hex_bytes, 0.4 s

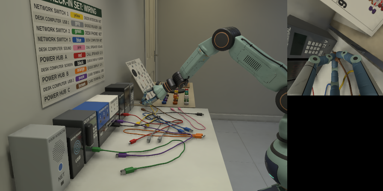R -2 340 1335, -82 55 15, 54 84 -11, 5, tips 0 -7 145, 11 4 147, -12 6 147. Base. Camera 381, 0 22 98, 100 1 0

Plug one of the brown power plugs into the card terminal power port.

80C7A98C57FD7EF7F0FFF800800800800800800800800800800800800
